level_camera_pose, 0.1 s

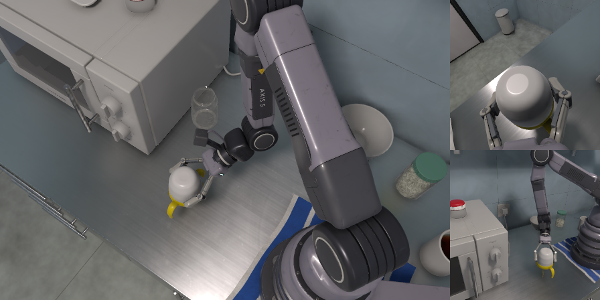R -70 758 322, -76 55 -35, -43 -1 90, 67. Camera 874, 2 88 47, 100 -2 0
R483689330424555465457499590067

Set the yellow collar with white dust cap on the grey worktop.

R483683330424555465457499590061
